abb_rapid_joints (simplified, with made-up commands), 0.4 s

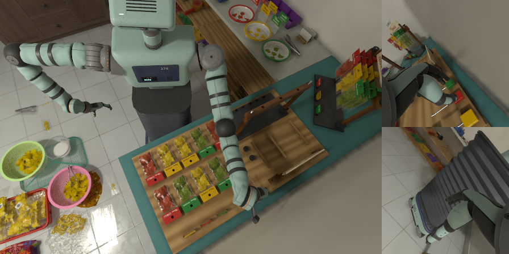R joints -29 95 -35 122 -81 41 40, 63 -379 711, 1 0 -100, -50 87 -1, 81, tips 13 -10 103, 18 89 104, 3 90 105. L joints 65 19 10 49 21 -136 156, 631 402 889, 19 9 -98, 41 -91 0, 35, tips 13 -15 104, 18 -63 105, 3 -63 105. Torso joints 221. Base. Camera 655 73 1749, -40 7 -91, 8 100 4
T_ROB_R: MoveAbsJ [-29.0,95.2,-35.3,121.8,-81.4,41.0,40.3], v10, fine, tool0;
T_ROB_R: g_MoveTo 80.6;
T_ROB_R: Set_thumb [12.6,-10.3,103.3];
T_ROB_R: Set_index [17.8,89.0,104.3];
T_ROB_R: Set_middle [3.4,89.6,105.3];
T_ROB_L: MoveAbsJ [64.6,18.9,9.8,49.4,20.9,-136.4,156.0], v10, fine, tool0;
T_ROB_L: g_MoveTo 35.4;
T_ROB_L: Set_thumb [12.8,-15.4,104.4];
T_ROB_L: Set_index [18.3,-63.4,105.1];
T_ROB_L: Set_middle [3.1,-63.4,105.4];
Set_torso [220.9];
Set_base [0.0,0.0,0.0];

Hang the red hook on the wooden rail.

T_ROB_L: MoveAbsJ [62.8,18.6,7.9,46.3,19.5,-130.5,156.4], v100, fine, tool0;
T_ROB_L: g_MoveTo 34.4;
T_ROB_L: Set_thumb [12.8,-16.9,104.4];
T_ROB_L: Set_index [18.4,-63.1,105.1];
T_ROB_L: Set_middle [3.1,-61.8,105.4];
Set_base [0.0,0.1,0.0];
